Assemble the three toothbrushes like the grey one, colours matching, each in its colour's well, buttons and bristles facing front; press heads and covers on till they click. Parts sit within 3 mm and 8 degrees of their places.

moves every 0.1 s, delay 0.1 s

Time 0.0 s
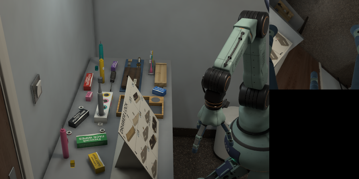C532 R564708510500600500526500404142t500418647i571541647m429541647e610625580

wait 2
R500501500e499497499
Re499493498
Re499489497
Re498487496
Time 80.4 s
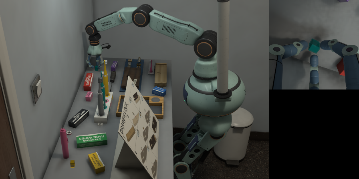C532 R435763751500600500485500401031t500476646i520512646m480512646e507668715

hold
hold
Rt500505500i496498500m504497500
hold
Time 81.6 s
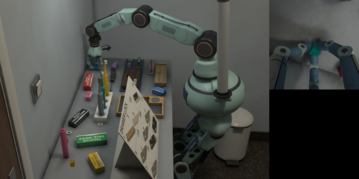C532 R435763750500600500485500401014t500486645i514507646m486507646e507668715

R500499500i475486482
R501490499500501500500t500518490i475487483
R502480494500503500500
R507474481500507500500
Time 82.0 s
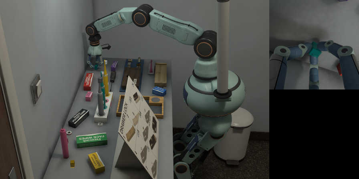C532 R435759749500600500483500402013t500487645i514507646m486507646e508664714

R511470466500511500500
R511467454500515500500
R508465448500518500500
R504465447499519499500
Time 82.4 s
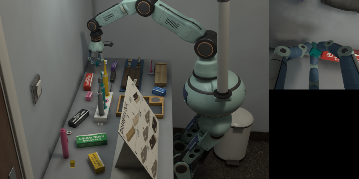C532 R440745731499600501462500408013t500487645i514507646m486507646e513645703

R501463446499520499500
R499462447500521499500
R498462448500521499500
R497462448499522500500
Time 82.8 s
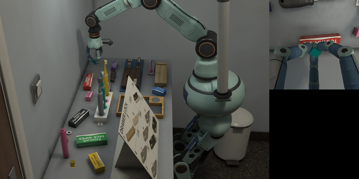C532 R440729708500600501435500424013t500487645i514507646m486507646e518633691

R497462448499523500500m525488483
R499463448499522499500
R500464447499522499500
R503465444500523500500
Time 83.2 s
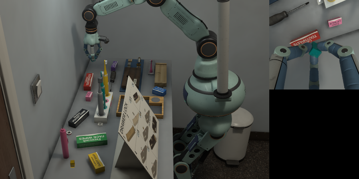C532 R439712684500600500413500450013t500487645i514507646m487508646e523627681

R506470444500522500500
R510472443500521500500
R514475442499520500500
R520478442499519500500
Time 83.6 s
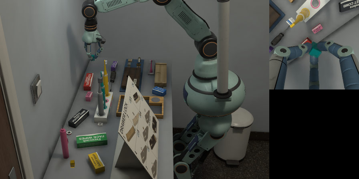C532 R444699659499600500402500480013t500487645i514507646m487508646e528622671

R524483444499518500500
R525491452500515499500
R523498462500512499500
R515508477499508500500
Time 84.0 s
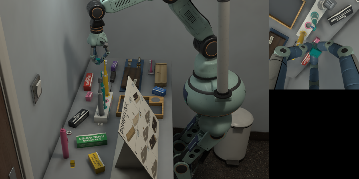C532 R454695638500600501400500503013t500487645i514507646m487508646e535617664

R507512489499504500500
R502509497
hold
R500501500
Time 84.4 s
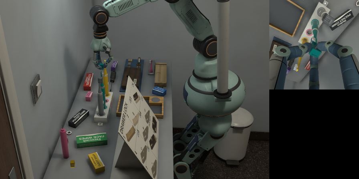C532 R456698635500600500400500507013t500487645i514507646m487508646e536617663

R500500500
hold
R500503501501500500500t500517491i474488483m526488483
R500506501502500500500
R501507501
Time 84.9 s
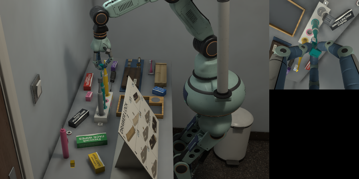C532 R456700635500600502400500507013t500487645i514508646m487508646e535617663

R501506501501500500500
R500505501
R500505500
R500505500
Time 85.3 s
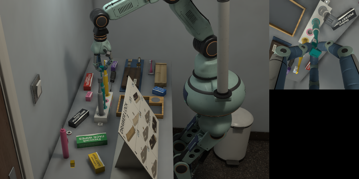C532 R456702635500600502400500507013t500487645i514508646m487508646e535618663

R500504500
hold
hold
hold
R500505500
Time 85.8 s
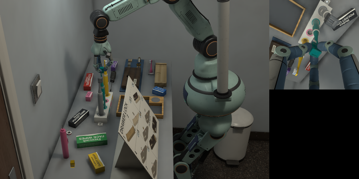C532 R456703635500600502400500507013t500487645i514508646m487508646e535618662

R500510500
R500514500i474488482m526489482
R500516500
R501515500
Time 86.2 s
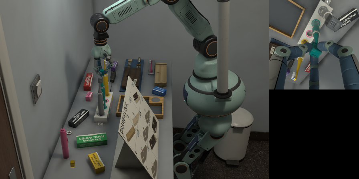C532 R456709635500600502400500507013t500487645i514508645m487508645e533619662

R501514500
R500514501t500518490i476486484m524486484
hold
R499509500
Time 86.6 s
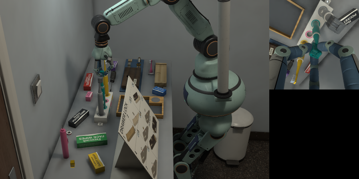C532 R457710635499600502400499507010t500490643i514507645m487507645e533619662

R499503500
R500500500
R500499500
hold
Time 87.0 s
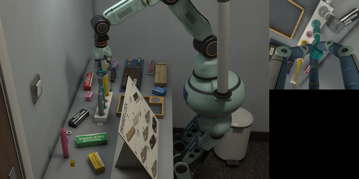C532 R457709635500600502400500507011t500490644i514507645m487507645e534619662

hold
Rt500507496i487493493m513493493
Rt500500499i499500500m501500500
Rt500498500i502501500m498501500
R500500500t500496500i503502500m497502500
Rt500488501i508505500m492505500
Rt500487502i509506500m491506500
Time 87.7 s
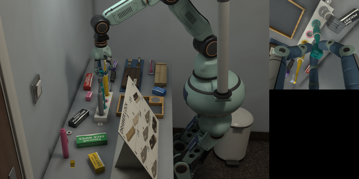C532 R457709635500600502400500507026t500481644i520510646m481510646e534619662

Rt500490502i505504501m494504501
hold
R500495500t500498501
R500485500
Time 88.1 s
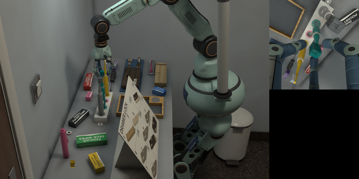C532 R457707635500600502400500507037t500474646i524513647m476513647e534619662

R498474500500495500500
R495467501500485500500t500499500
R487471502500478500500
R475483505500474499500
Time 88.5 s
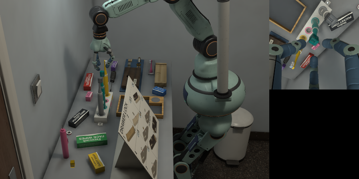C532 R454696636499600502401499487038t500473646i523513647m476513647e534618663

R465498506501470499500
R460511507501465499500
R465521507501465500500
R475529505500467500500
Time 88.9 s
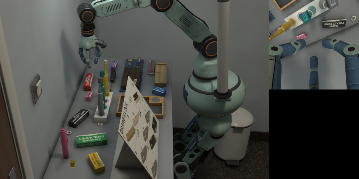C532 R437701639499600503423501437038t500473646i523513647m476513647e522630661

R484530503500472500500
R492525501500481501500
R497516500500489501500
R500507500
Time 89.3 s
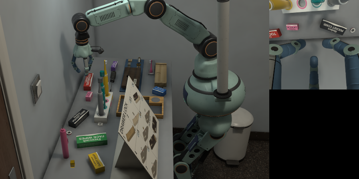C532 R434710640499600503441501419038t500473646i523513647m476513647e517635660

hold
hold
hold
B500501500
B500503500
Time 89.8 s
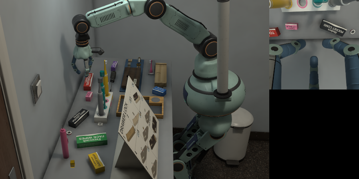C532 R434710639498600503441501419038t500473646i523513647m476513647e517635660

B500507500
B500511500
B500514500
B500517500
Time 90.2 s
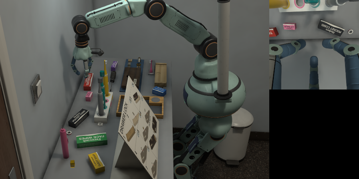C532 R434710635498600503441501419038t500473646i523513647m476513647e517635656

B500520500
R500500500 B500524500
B500527500
B500529500
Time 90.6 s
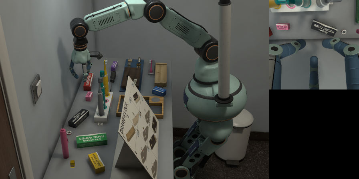C532 R433710625498600503441501419038t500473646i523513647m476513647e516635646

B500531500
B500532500
B500535500
B500536500
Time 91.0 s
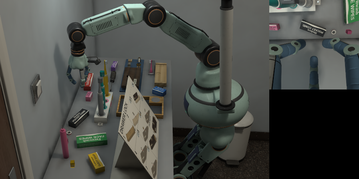C532 R432710611498600503441501419038t500473646i523513647m476513647e515635632

B500537500
B500538500
B500539499
B500539499
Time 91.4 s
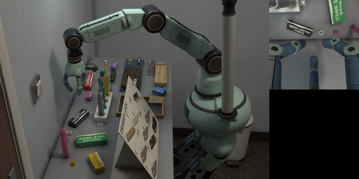C532 R431710594498600503441501419038t500473646i523513647m476513647e514635615

B500538500
B500537500
B499536500
B499535500
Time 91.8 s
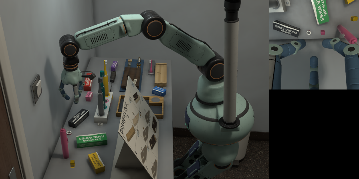C532 R430710578498600503441501419038t500473646i523513647m476513647e513635599

B500534500
B500532500
B500529500
B500528500
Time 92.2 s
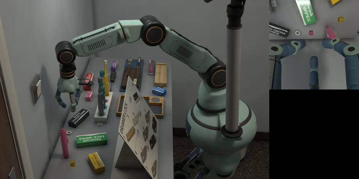C532 R429710564498600503441501419038t500473646i523513647m476513647e512635584

B500525500
B500522500
B500518500
B500515500
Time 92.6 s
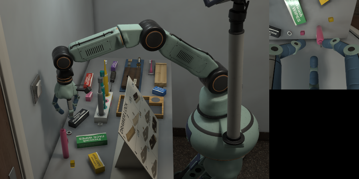C532 R428710553498600503441501419038t500473646i523513647m476513647e512635575

B500512500
B500509500
B500505500
hold
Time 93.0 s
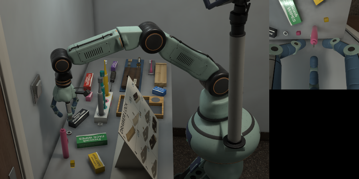C532 R428710550498600503441502419038t500473646i523513647m476513647e511635571

hold
hold
hold
hold
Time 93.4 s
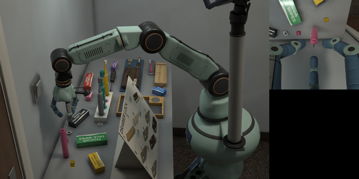C532 R428710550498600503441501419038t500473646i523513647m476513647e511635571

hold
hold
R494500500500495500500
R489501501500488500500
R486505501500483500500
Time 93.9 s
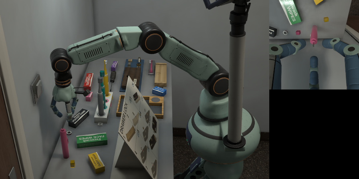C532 R426710550498600503445501416038t500473646i523513647m476513647e510638570

R485508501500479500500
R489512501500481500500
R494513501500485500500
R498507501500491501500
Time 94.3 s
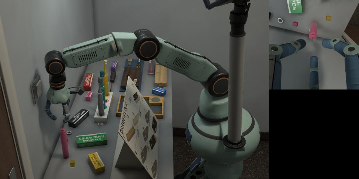C532 R421714550498600502470502404038t500473646i523513647m476513647e506644570

R500502501
hold
hold
R500510501500493499500
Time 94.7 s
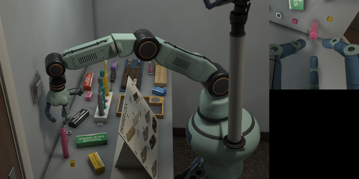C532 R421715551497600502476501403038t500473646i523513647m476513647e506643570

R501520502500485499500
R500528503500481499500
R499530502500481500500
R499530501500488500500
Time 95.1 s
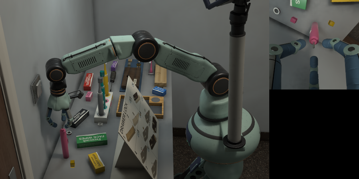C532 R421726552498600502501502400038t500473646i523513647m476513647e504646570

R500526500
R500519500
R500513500
R500508500
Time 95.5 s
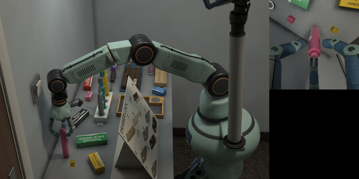C532 R420735552498600502505502400038t500473646i523513647m476513647e503649570

hold
hold
hold
Rt500504500i495498500m505498500
hold
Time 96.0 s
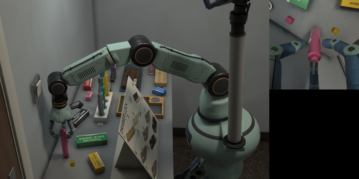C532 R420736552498600502505502400038t500473646i523513647m477513647e502649570

Rt500504500i495497500m505497500
Rt500504500i495497500m505497500
Rt500504500i495497500m505497500
Rt500504500i495497500m505497500
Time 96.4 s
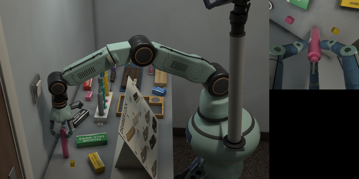C532 R420736552498600502505502400025t500479646i517510647m483510647e503649570

Rt500504500i499500499m501500499
Rt500507497i490494495m510494495
Rt500522488i471483479m529483479
Rt500533476i458476460m542476460
